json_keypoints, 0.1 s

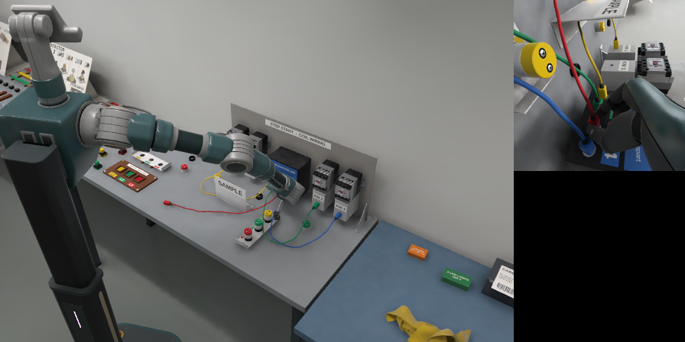R 502 -540 78, 69 -22 -69, 38 92 8, 1, tips 18 37 123, 17 60 126, 7 45 63, -10 43 55, -22 42 51. Base. Camera -898 -791 1255, 77 20 -61, 23 -97 -2
{"arm": {"points": [419.3, -513.8, 161.1, 497.7, -549.9, 77.1, 505.5, -530.8, 78.7], "thumb": [18.4, 36.6, 123.3], "index": [17.1, 59.7, 125.9], "middle": [6.6, 45.0, 62.9], "ring": [-9.9, 43.1, 55.4], "little": [-22.4, 41.7, 50.9]}, "base": [0.0, 0.0, 0.000]}

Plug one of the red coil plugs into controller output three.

{"arm": {"points": [421.3, -517.6, 160.8, 500.4, -554.4, 77.7, 508.1, -536.0, 79.3], "thumb": [18.7, 65.3, 109.8], "index": [21.6, 26.9, 109.5], "middle": [6.6, 45.0, 63.0], "ring": [-10.0, 43.2, 55.3], "little": [-22.0, 41.6, 50.7]}}
